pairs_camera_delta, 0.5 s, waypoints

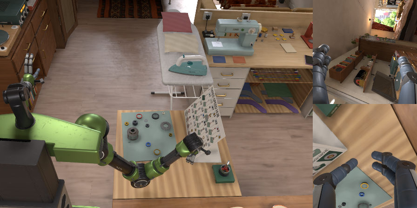R 198 296 1536, -5 70 71, -50 60 -63, 26, tips 0 -22 145, 12 21 147, -12 21 146. L -696 -230 1598, 5 -90 43, -6 43 90, 126, tips 0 75 145, 12 -74 147, -12 -74 147. Base. Camera 2203, 7 -70 -71

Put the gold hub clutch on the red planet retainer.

R: position x=-102 y=-62 z=+113 rotation rx=+0.9 ry=-8.4 rz=-7.1 thumb thumb_x=+0 thumb_y=+0 thumb_z=+0 index index_x=+0 index_y=+0 index_z=-1 middle middle_x=+0 middle_y=+1 middle_z=+0 | L: position x=+0 y=+0 z=+0 rotation rx=+0.0 ry=+0.1 rz=+0.0 | base forward=+0 left=+0 turn_left=+0.0
